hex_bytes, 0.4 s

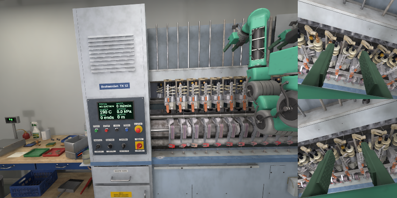R 900 -216 856, 2 41 91, 100 0 -2, 52. L 581 -216 862, 2 41 91, 100 0 -2, 50. Base. Camera 1683, -1 13 99, 100 4 0

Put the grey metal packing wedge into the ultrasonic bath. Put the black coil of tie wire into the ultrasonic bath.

8008008008008008007F580080080080080080084D9F55AC7DF
